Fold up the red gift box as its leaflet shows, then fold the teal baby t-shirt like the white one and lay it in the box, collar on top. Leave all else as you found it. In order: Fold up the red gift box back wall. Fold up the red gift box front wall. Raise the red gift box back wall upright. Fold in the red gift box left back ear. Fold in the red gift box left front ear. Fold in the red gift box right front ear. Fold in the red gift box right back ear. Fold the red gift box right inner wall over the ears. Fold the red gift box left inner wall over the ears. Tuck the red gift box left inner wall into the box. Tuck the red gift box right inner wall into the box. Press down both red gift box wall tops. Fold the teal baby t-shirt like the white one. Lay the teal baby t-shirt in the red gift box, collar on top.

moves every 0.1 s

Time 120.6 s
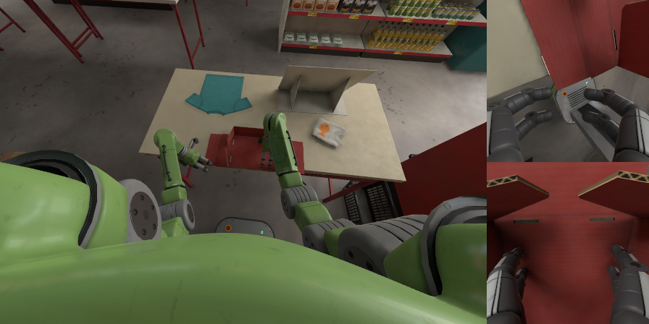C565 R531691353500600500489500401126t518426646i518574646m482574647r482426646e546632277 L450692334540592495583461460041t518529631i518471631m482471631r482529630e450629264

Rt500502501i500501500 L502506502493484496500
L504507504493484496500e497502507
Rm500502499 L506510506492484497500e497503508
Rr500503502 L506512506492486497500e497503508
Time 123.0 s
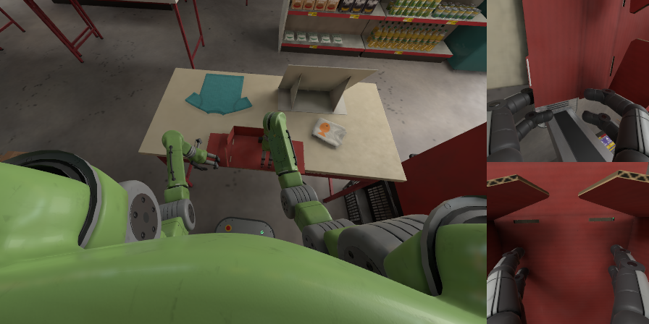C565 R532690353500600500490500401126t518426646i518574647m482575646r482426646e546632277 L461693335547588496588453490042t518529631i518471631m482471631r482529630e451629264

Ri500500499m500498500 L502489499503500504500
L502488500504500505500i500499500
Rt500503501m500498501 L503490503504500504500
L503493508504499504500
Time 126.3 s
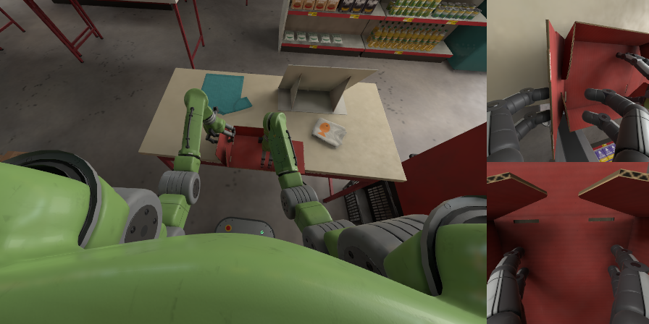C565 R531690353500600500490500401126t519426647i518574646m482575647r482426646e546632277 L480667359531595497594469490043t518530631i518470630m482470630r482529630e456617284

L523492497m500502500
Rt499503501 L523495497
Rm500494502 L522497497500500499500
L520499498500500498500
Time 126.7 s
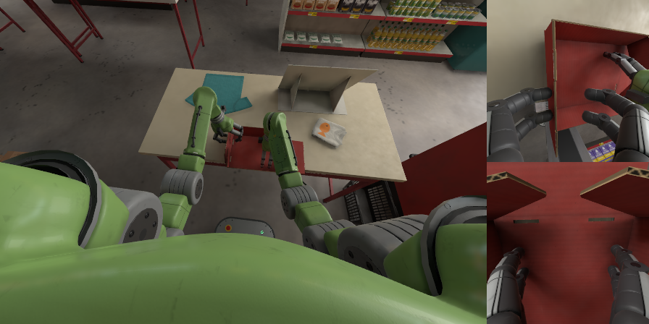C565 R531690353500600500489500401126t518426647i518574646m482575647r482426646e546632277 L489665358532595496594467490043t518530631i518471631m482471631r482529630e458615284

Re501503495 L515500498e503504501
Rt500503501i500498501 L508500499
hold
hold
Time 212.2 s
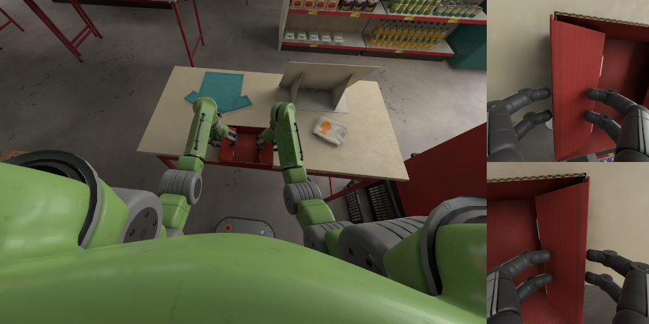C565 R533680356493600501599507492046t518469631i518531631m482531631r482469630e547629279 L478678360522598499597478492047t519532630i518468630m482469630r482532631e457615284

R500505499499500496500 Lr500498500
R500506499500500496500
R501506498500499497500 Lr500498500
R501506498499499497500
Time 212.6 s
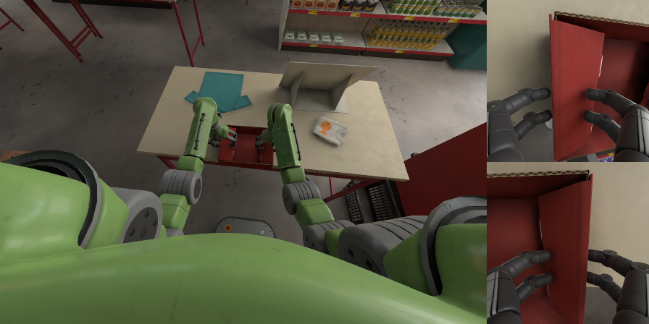C565 R533682356497600501600503493047t518469631i518531631m482531631r482469630e546629279 L478678360522598498597478492046t519531630i518468630m482469630r482531630e457615284

R501505498499500497500
R501504499
hold
hold
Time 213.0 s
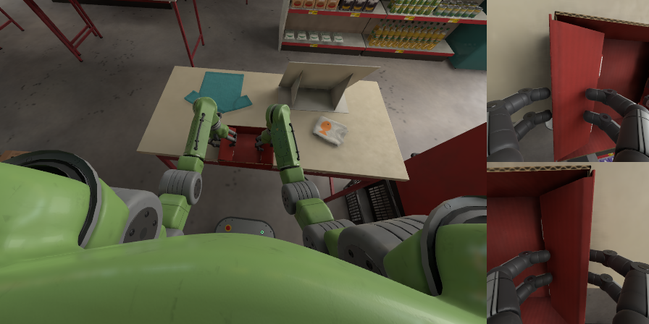C565 R533683356499600500600501492047t518469631i518531631m482531631r482469630e546629280 L478678360522598498597478492046t519531630i518468630m482469630r482531630e457615284

Rt500500501
Rt500499501i500497500m500497500r500502500
R501502499t500499500i500495500m500495500r500505500
R502502499i500495500m500495500
R503503498i500499499m500499499r500501500
R504503498t500504499i500495498m500495498r500506498
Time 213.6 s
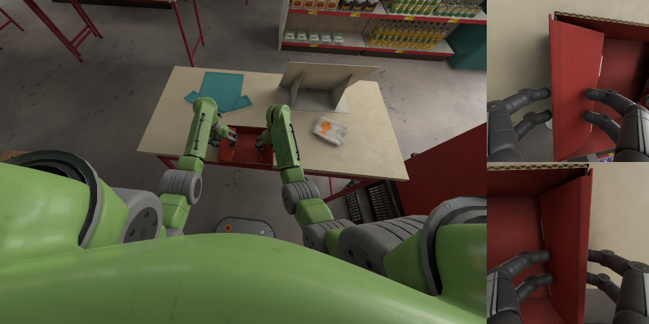C565 R533684356499600500600501492044t518468631i518528630m482528630r482469630e546629279 L478678360522598498597478492046t519531630i518468630m482469630r482531630e457615284

R504503498r500506498
R504502499t500504499
Rt500502499r500505499 Lr500499500
R502501499
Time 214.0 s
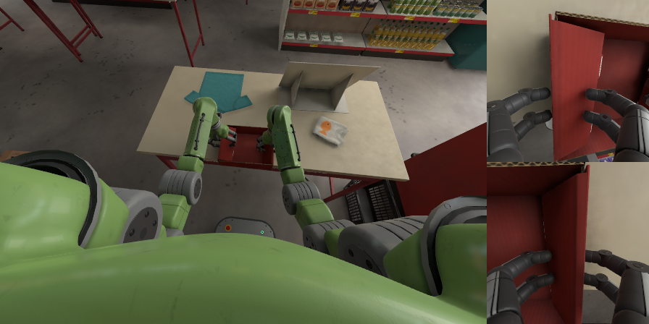C565 R534684355499600500600501492038t518471630i518525629m482525629r482472630e546629279 L478678360522598499597478492046t519531630i518468630m482469630r482531630e457615284

Rt500504499i500496500m500497500r500507499
hold
Rm500497500 Lr500500501
hold
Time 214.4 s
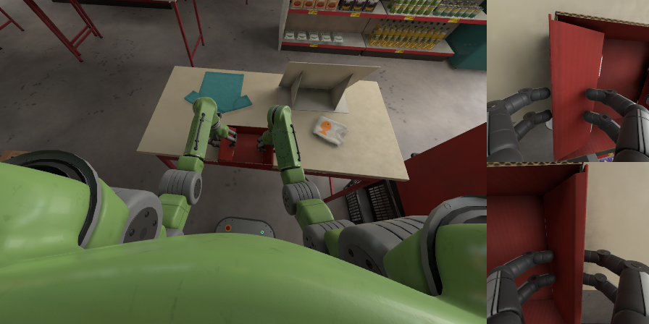C565 R535684355499600500600501492033t518474630i518523629m482523629r482474630e546629279 L478678360522598498597478492046t519531630i518468630m482469630r482531630e457615284

Rt500502499i500496499m500496499r500506498
Ri500495499m500496499r500507498
Rt500502499i500495498m500495498r500508497
R501501499t500502500i500494498m500494498r500508497
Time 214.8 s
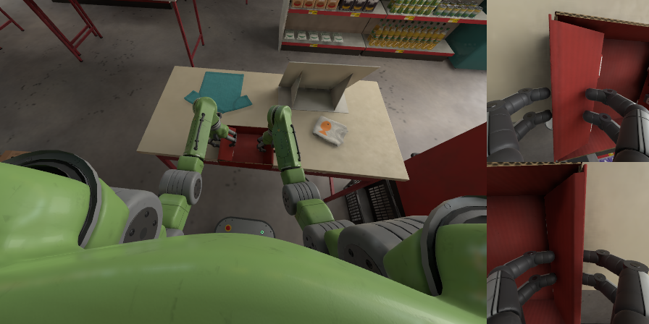C565 R535685355499600500600501492030t518476629i518522629m482522629r482476629e546629279 L478678360522598498597478492046t519531630i518468630m482469630r482530631e457615284

R501501499t500503499m500494498r500508497
R501501499i500494498m500494498r500508497
R501501499t500503499i500494498m500494498r500508497
R501501499i500493497m500494497r500508496
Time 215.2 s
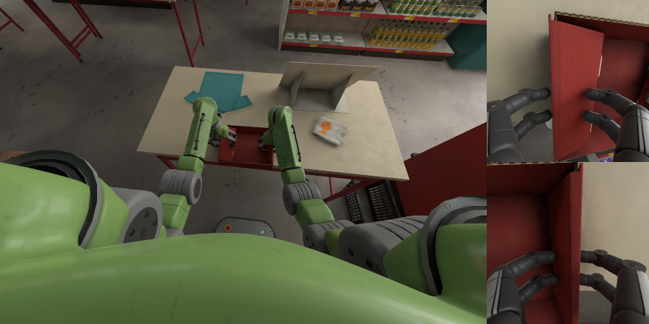C565 R535685355499600500600501492025t518478628i518519628m482519628r482478629e546629279 L478678360522598498597478492046t519531630i518468630m482469630r482530631e457615284

R501501499t500502499m500494497r500509496
R501501499t500502499i500494498m500494498 Lr500501500
R501501499t500504499i500491497m500491498r500512496
R501501499t500508499i500488497m500488497r500515495
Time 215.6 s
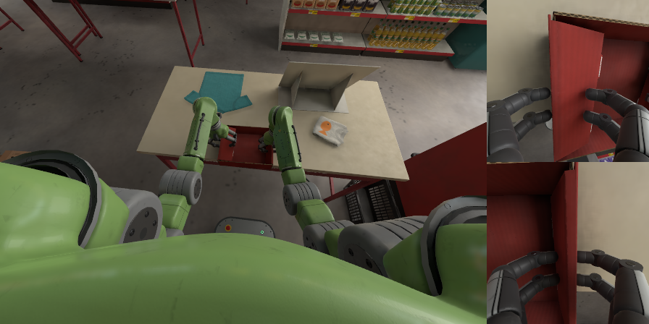C565 R536685355499600500600501492019t518480628i518516627m482516627r482480628e547630279 L478678360522598498597478492046t519531630i518468630m482469630r482531630e457615284

R502501499 Lr500501501
R502502499t500508498i500489496
R502503499t500507497i500489495m500489495r500515493
R502504499i500489494
R503504499
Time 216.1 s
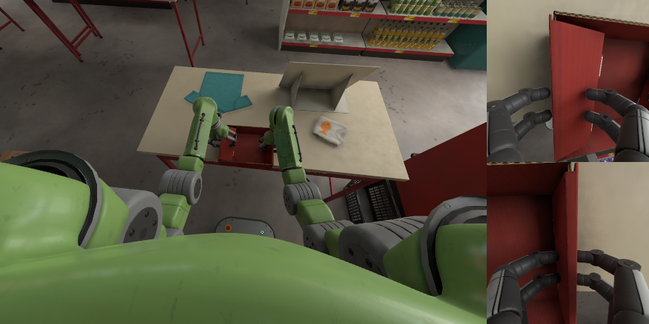C565 R536685356499600501600501492018t518482629i518515628m482515628r482481629e547630279 L478678360522598499597478492046t519531630i518468630m482469630r482532631e457615284

R504505499
hold
Lr500499500
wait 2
Rt500509496i500487493m500487493r500517491 Lr500498500
R503504499500500500500t500511495i500483491m500484491r500520489
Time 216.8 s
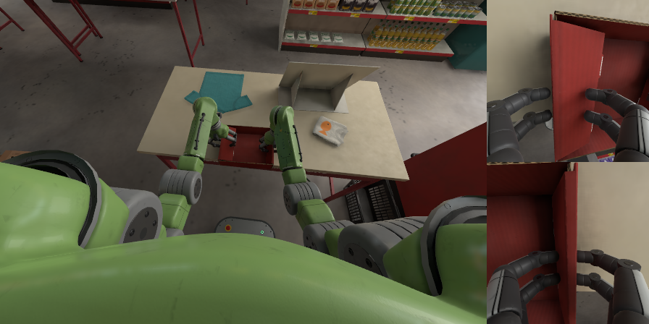C565 R537685356498600501600502492018t518481629i518515628m482515628r482481629e547630279 L478678360522598499597478492046t519531630i518468630m482469630r482532631e457615284

R503504499500500501500t500511494i500483490m500483490
R503503499500500502500r500521488
R503503499500500502500
Lr500498499
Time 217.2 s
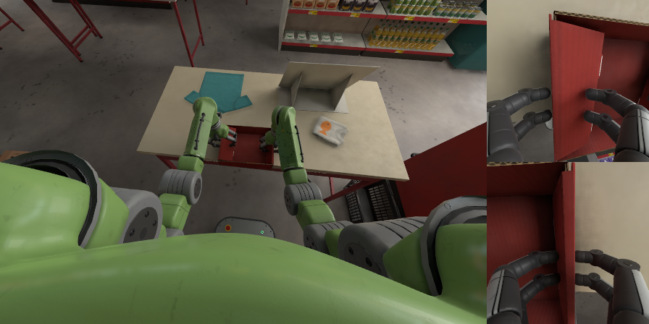C565 R536685356495600501600505492017t518481629i518514628m482514627r482481629e548630279 L478678360522598498597478492046t519531630i518468630m482469630r482532631e457615284

R502502499500500501500
R502501499500500502500
R502501499500500502500
R502501499500500502500
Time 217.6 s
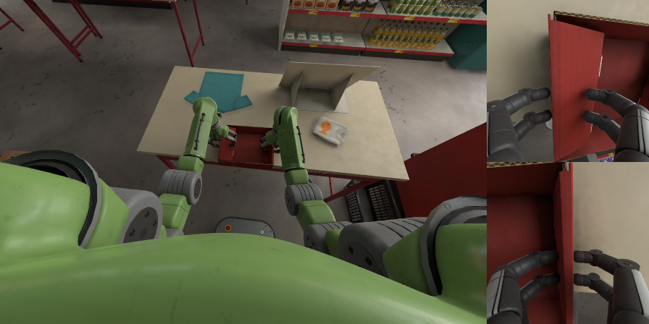C565 R537685356492600501599508492016t518482629i518514627m482514627r482482630e548630278 L478678360522598499597478492046t519530630i518468630m482469630r482531630e457615284

R502500499500500502500
R501500499500500502500 Lt500501500
Ri500486492m500486492 Lt500501501r500499501
hold
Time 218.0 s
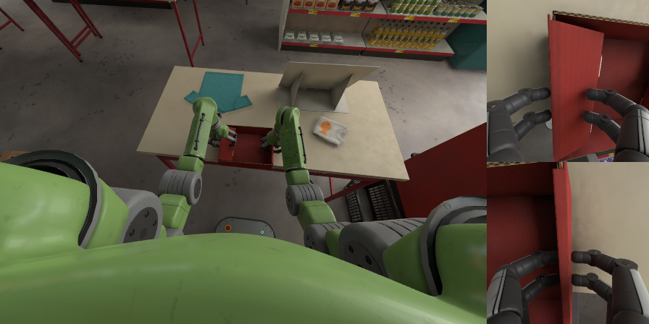C565 R537685355490599501599510492010t518485627i518511626m482511626r482485628e549630278 L478678360522598499597478492047t519531630i518468630m482469630r482530630e457615283

Rt500507496i500488493r500516490 Lr500500501
Rm500488494
Ri500489494m500489494
hold
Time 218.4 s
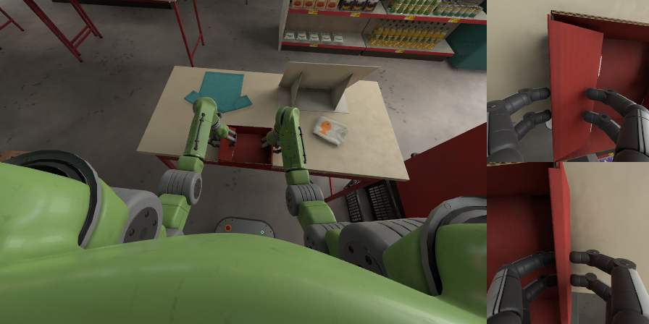C565 R537685355490600501599510492007t518487627i518509626m482510626r482487628e549630278 L478678359522598498597478492047t519532631i518468630m482469630r482530630e457615283

R500499499500499499500 Lr500501501
R500499499500499497500t500511496i500484493m500484493r500519490 Li500501500
R500500499500500496500
R500500499500500495500m500484492
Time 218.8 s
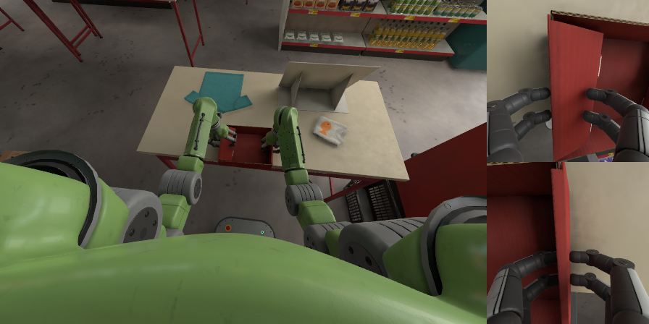C565 R537685355494600501600506492005t518488628i518509627m482509627r482488629e548630278 L478678359522598498597478492047t519532631i518469630m482469630r482530631e457615284

R500501499499500495500i500483490m500483490r500520487 Lm500501501r500501501
R501502499499500496500m500483489 Lt500499499
R501503499499500496500t500510494i500483489 Lm500501500
R501503499500499495500 Lr500501501
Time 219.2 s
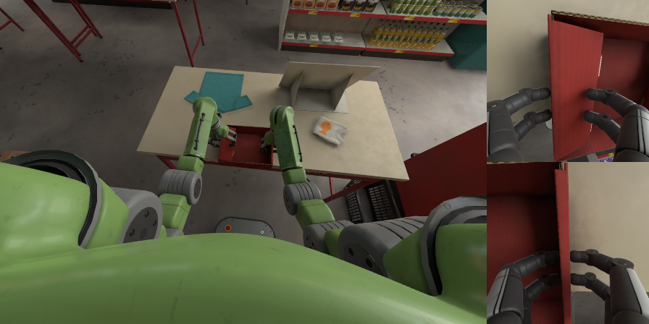C565 R537685356501600500600500492005t518488628i518509628m482509628r482488629e547629279 L478678360522598499597478492046t519531630i518469631m482469631r482531631e457615284

R501504498499500495500 Lr500501500
R501504498499500496500
R502505498499500495500
R502505498499500495500
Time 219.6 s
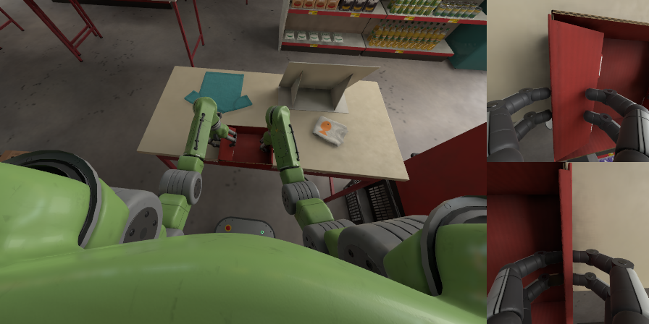C565 R537685356507600500599493492005t518488628i518509628m482509628r482488629e546629280 L478679360522598498597478492046t519531630i518469631m482469631r482531631e457615284

hold
hold
R502504498500500501500t500508496i500485490m500485490r500517490
R502503498500500502500t500505498i500489493m500489493r500513493
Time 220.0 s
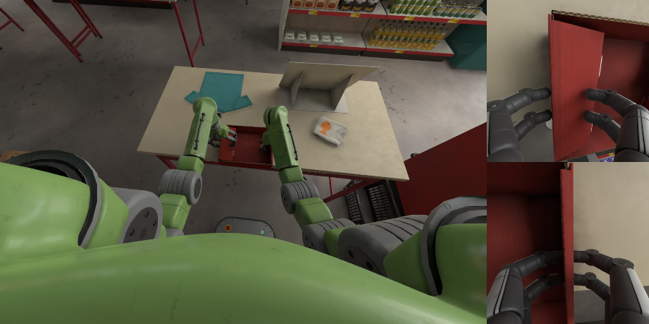C565 R537685356509600500599492492005t518488628i518509628m482509628r482488629e545629280 L478678360522598499597478492046t519531630i518469631m482469631r482531631e457615284

R502502498500500503500t500503499i500492495m500491495r500510495
R501502498500500503500t500502500i500494497m500494497r500508497 L501500500
R501503498t500501500i500495497m500495497r500506497 Lm500499500
R501505498500500501500t500501500i500497498m500496498r500505498
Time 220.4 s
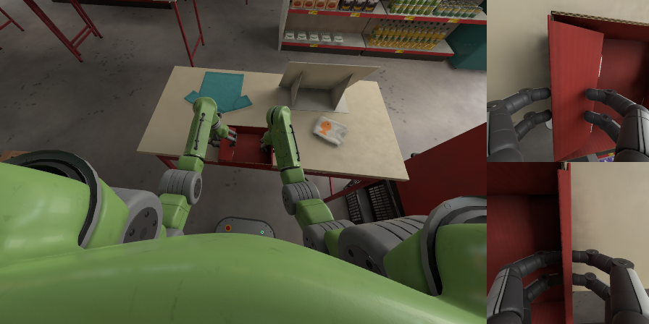C565 R537685356505600500600495492005t518488629i518509628m482509628r482488629e546629279 L478678360522598498597478492046t519531630i518469631m482469631r482531631e457615284

R501506498499500501500t500500501i500497499m500497499
R501507498499499502500i500498500m500498500r500504499 Lr500500501
R501509498t500499500r500503499 Lm500501500
R501509498500500501500i500499500
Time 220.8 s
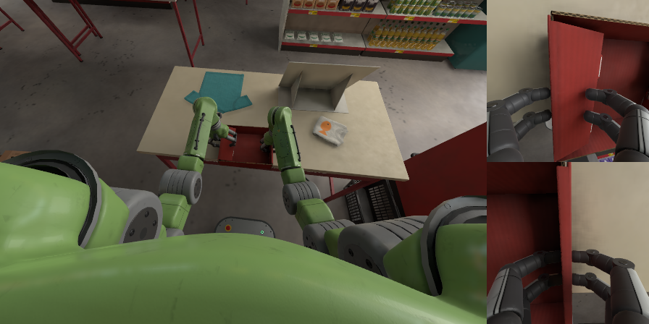C565 R537687356502600500600498493007t518487630i518510628m482510628r482488629e547629280 L478678360522598499597478492046t519531630i518469631m482468631r482531631e457615284

R501508499500500501500
R501507498500500502500m500499500r500502500 Lr500499500
R501506498
R501506498500500501500
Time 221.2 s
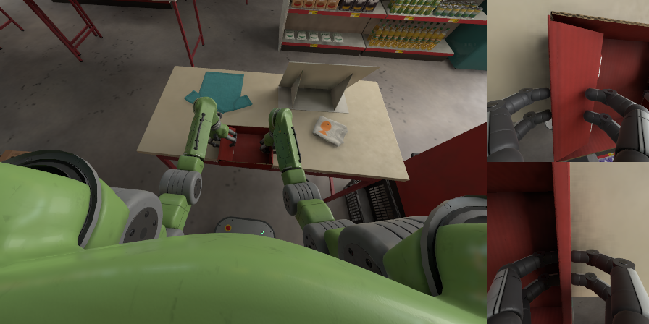C565 R537689355500600500600500492007t518486629i518510628m482510628r482488629e547630279 L478678360522598498597478492046t519531630i518469631m482469631r482531631e457615284

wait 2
Rt500500501
hold
Rr500502500
L500501499500500503500
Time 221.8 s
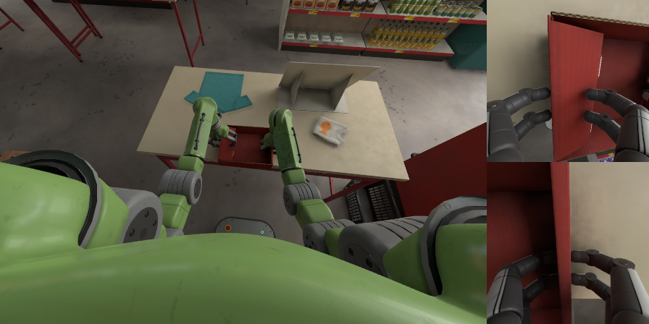C565 R537689355500600500600500492008t518486630i518510628m482510628r482487629e547630279 L478679360521598499597479492046t519531630i518469631m482469631r482531631e457615284

L500502499501500506500
Rt500501499 L501504499501500508500
L501505499501500509500
L501505499500500508500
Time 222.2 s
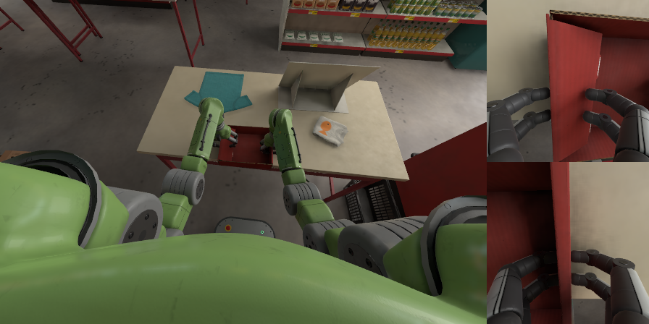C565 R537689355500600500600500492007t518486629i518510628m482510628r482487629e547630279 L478680360510599499599490492046t519531630i518469631m482469631r482530630e459615284

L500506499501500508500
L500508499501500508500t500501501
L500509499501500507500
L500506499500500504500r500501502
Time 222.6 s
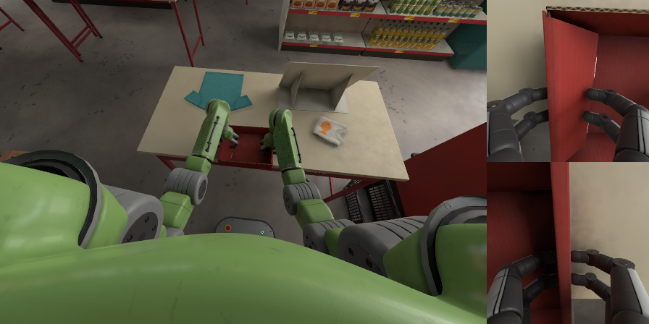C565 R537689355500600500600500492007t518487629i518510628m482510628r482487629e547630279 L478682360501600500600499492046t519531631i518469631m482469631r482530630e460616284

hold
L500502498
hold
Lt500501501i500503500m500503500
L499503499t500499500i500504499m500504499r500496499
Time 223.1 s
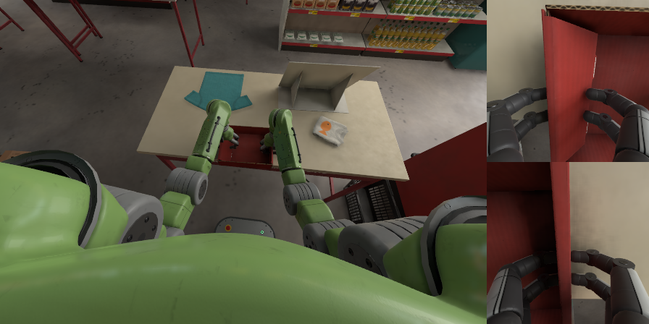C565 R537689355500600500600500492007t518487629i518510628m482510628r482487629e547630279 L478682360501600500600499492046t519532631i518470631m482470631r482531631e461616285

L497505499t500497499i500506498m500506498r500494498
L497506499
Rr500502500 L496506499i500503499m500503499
L496505499
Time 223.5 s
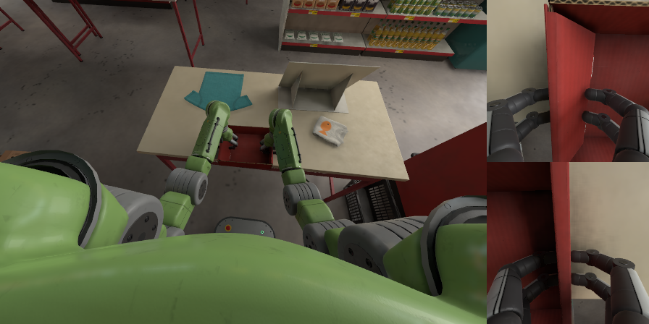C565 R537689355500600500600500492007t518487629i518510628m482510628r482487629e547630279 L477684360501600500600499492040t519530630i518473629m482473629r482529630e460616285

L496505499
Ri500499500 Lt500496500i500504500m500504500r500494500
hold
Rm500499499 Li500504500m500504500r500494500
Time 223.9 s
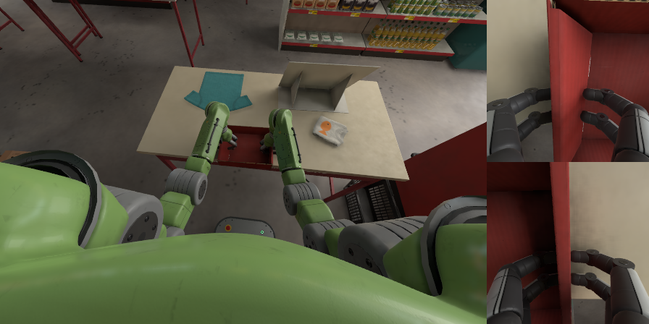C565 R537689355500600500600500492007t518486629i518510628m482510628r482487630e547630279 L476685360501600500600499492035t519527630i518476629m482476629r482526630e460617284

Lt500497499r500494499
hold
Li500503499m500503499r500494498
Lt500498499i500504499m500504499r500493498
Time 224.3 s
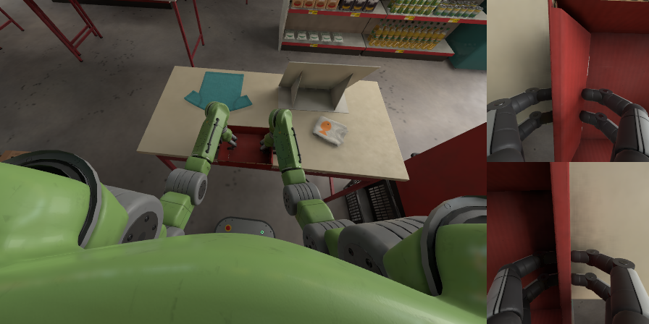C565 R537689355500600500600500492007t518487629i518510628m482510628r482487630e547630279 L476685360501600500600499492032t519525630i518477629m482477629r482525630e460617284

Rm500499500 Lt500497499i500505498m500505498r500493497
L499501499i500505498m500505498r500492497
L498501499t500497499i500505498m500505498r500492497
L498501499i500505498m500505498r500492497
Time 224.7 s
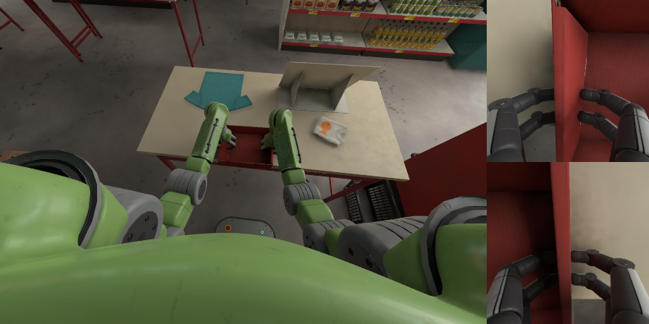C565 R537689355500600500600500492007t518487629i518510628m482510628r482487630e547630279 L475686360501600500600499492026t519522629i518480628m482480628r482522629e460617284

L498501499500500499500t500494499i500509498m500509498r500488496
L498501499t500494499i500509498m500509498r500488496
L499501499t500494499i500509498m500509498r500488496
R500501499 L498502499i500509497m500509497r500488495
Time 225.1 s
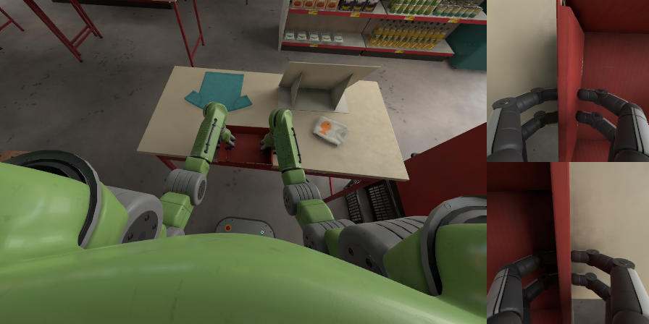C565 R537689355500600500600500492007t518487629i518510628m482510628r482487630e547630279 L475686360502600500600498492020t519519629i518483628m482483628r482519630e460617284

L498503499500500499500t500494497m500510496r500487494
L498503499t500493497i500510496r500486493
L498503499500500498500i500510495m500511495
L498502499i500511495r500485492
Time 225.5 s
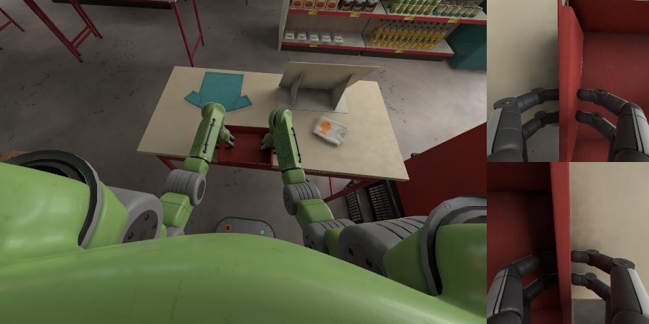C565 R537690356500600500600500492007t518487629i518510628m482510628r482487630e547630279 L474686360504600500600496492019t519519629i518484628m482484628r482519630e459617284

L498502499499500498500t500492496m500512495r500484492
Li500512494m500512494r500483491
L498502499500500499500t500491495r500482490
L498502499500500498500i500513493m500513493
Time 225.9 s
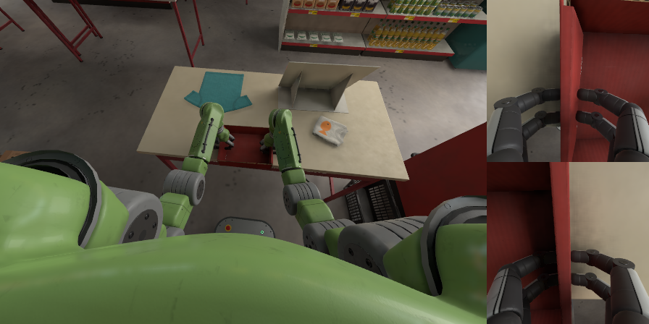C565 R537690356500600500600500492007t518487629i518510628m482510628r482487630e547630279 L474686360506600500599494492018t519519629i518485627m482485627r482519630e458617284

Lt500490494m500514493r500481489
L497502499499500498500
Lt500489494i500514493m500515493r500479488
L497501499500500499500
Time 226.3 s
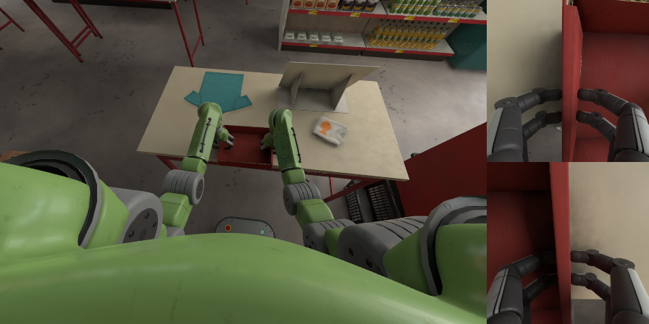C565 R537690356500600500600500492007t518486629i518510628m482510628r482487630e547630279 L474686360509600499599491492018t519519629i518485627m482485627r482519630e458617284

L498501499500500499500
hold
hold
L499501499
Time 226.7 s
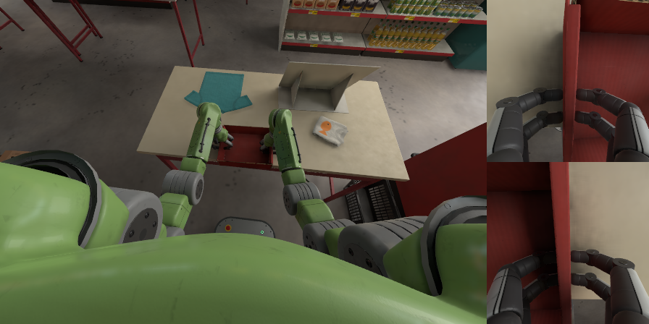C565 R537690355500600500600500492007t518486629i518510628m482510628r482487630e547630279 L474686360510599499599490492013t519516628i518487627m482487627r482516629e458617284

Lr500482488
hold
Lm500511494r500485490
Lt500495497i500510495
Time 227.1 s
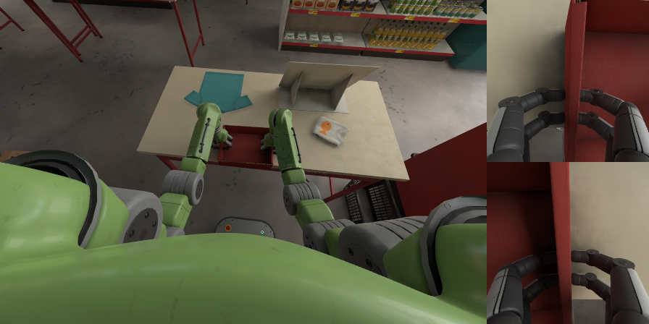C565 R537690355500600500600500492007t518487629i518510628m482510628r482487630e547630279 L473686360510600499599490492007t519513626i518490625m482490626r482512627e458617284

hold
hold
L501499499500500499500
L500499499500500498500
L500499500500500497500
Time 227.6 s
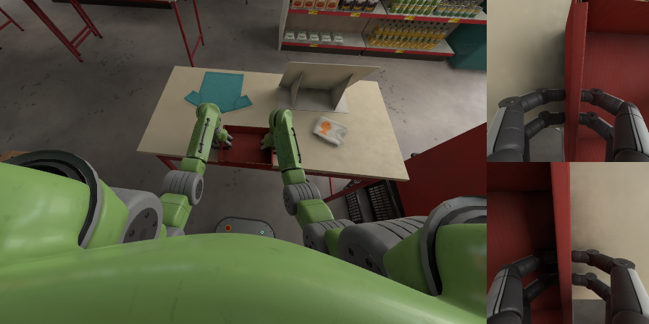C565 R537690355500600500600500492007t518487629i518510628m482510628r482488630e547630279 L473686360511599499599489493007t519513626i518490626m482490626r482512627e457617284

L500499500500500497500r500487492
L500499499500500497500
L500499499500500497500m500509496
L500499499499501497500
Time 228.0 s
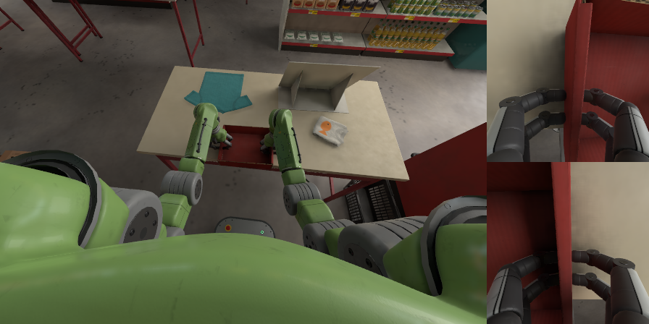C565 R537690355500600500600500492007t518487629i518510628m482510628r482488630e547630279 L473686360515599499599485493007t519513627i518490625m482490625r482512627e457617284

L500499499499501497500
L500499499500500497500
L500499499500500497500r500487491
L500498499500500497500
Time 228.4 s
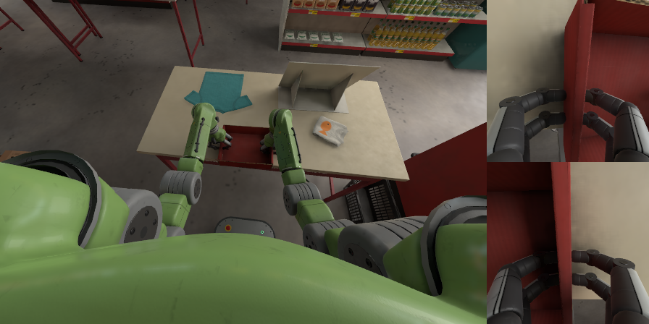C565 R537690355500600500600500492007t518487629i518510628m482510628r482487630e547630279 L473686360519598499598481493007t519513627i518490625m482490626r482512628e456617284

L499499499500500497500i500508496
hold
L500499499
Lm500508496
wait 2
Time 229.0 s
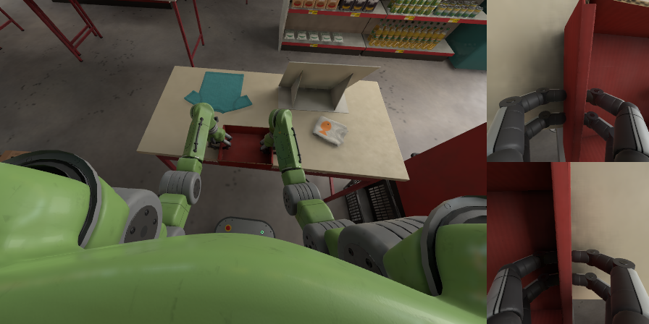C565 R537690355500600500600500492007t518487629i518510628m482510628r482487630e547630279 L473686360520598499598480493007t519513627i518490625m482490625r482512628e456617284

L500500499500500501500
L500500499500500503500
L500500499500500504500
Ri500498499 L500500499500501504500
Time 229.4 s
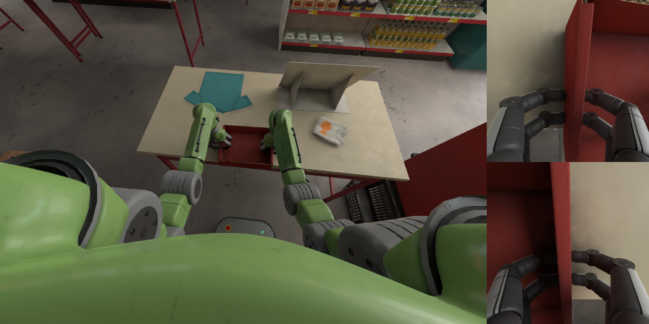C565 R537690355500600500600500492007t518487629i518510628m482510628r482487630e547630279 L473686360516599499599484493007t519513627i518491625m482490626r482512628e456617284

L500500499501501504500
L500500499501500505500
L500501499500500505500
L500501499500500504500
